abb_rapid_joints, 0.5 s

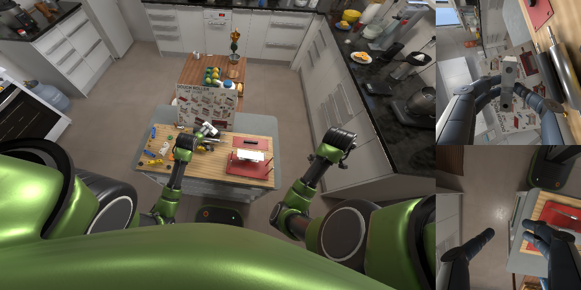R joints 25 4 123 -28 -97 -144, 428 -443 1163, 0 0 -100, -30 95 0, 46, tips 0 -32 145, 12 31 147, -12 31 147. L joints -8 -11 121 -3 -81 -25, 547 127 1134, 84 -36 -40, -25 40 -88, 15, tips 0 15 144, 12 -17 147, -12 -17 147. Torso joints 839. Base. Head 8 62. Camera 96 8 1825, 47 6 -88, 13 -99 0
T_ROB_R: MoveAbsJ [25.5,4.0,123.4,-28.2,-96.6,-144.1], vmax, fine, tool0;
T_ROB_R: g_MoveTo 46.0;
T_ROB_R: Set_thumb [0.0,-32.1,145.5];
T_ROB_R: Set_index [11.5,31.0,146.6];
T_ROB_R: Set_middle [-11.5,31.0,146.6];
T_ROB_L: MoveAbsJ [-8.1,-11.4,121.2,-3.0,-80.8,-25.1], vmax, fine, tool0;
T_ROB_L: g_MoveTo 14.9;
T_ROB_L: Set_thumb [0.0,15.1,144.4];
T_ROB_L: Set_index [11.5,-16.9,146.5];
T_ROB_L: Set_middle [-11.5,-16.9,146.6];
Set_torso [838.5];
Set_base [0.0,0.0,0.0];
Set_head [7.6,61.9];

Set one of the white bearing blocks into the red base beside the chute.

T_ROB_R: MoveAbsJ [25.5,4.1,123.3,-28.2,-96.6,-144.1], vmax, fine, tool0;
T_ROB_R: g_MoveTo 46.4;
T_ROB_R: Set_thumb [0.0,-31.9,145.0];
T_ROB_R: Set_index [11.5,31.0,147.5];
T_ROB_R: Set_middle [-11.5,31.0,147.5];
T_ROB_L: MoveAbsJ [-35.0,-6.5,121.8,0.9,-85.9,45.9], vmax, fine, tool0;
T_ROB_L: g_MoveTo 0.6;
T_ROB_L: Set_thumb [0.0,4.0,139.7];
T_ROB_L: Set_index [11.5,-8.0,143.4];
T_ROB_L: Set_middle [-11.5,-7.9,143.4];
Set_base [-0.2,-0.2,0.0];
